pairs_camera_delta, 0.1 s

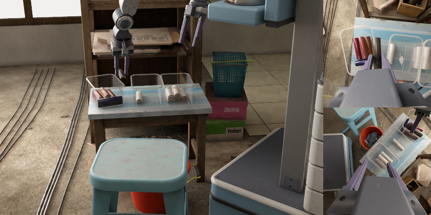R 102 -253 1822, -24 96 14, -68 -27 68, 60. L -158 -139 1865, -8 74 66, 96 -13 26, 25. Camera 1044, -1 -93 -38

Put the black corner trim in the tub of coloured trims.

R: position x=+0 y=+0 z=+0 | L: position x=-57 y=+11 z=+7 rotation rx=-0.5 ry=-5.2 rz=-1.8 grip=-5
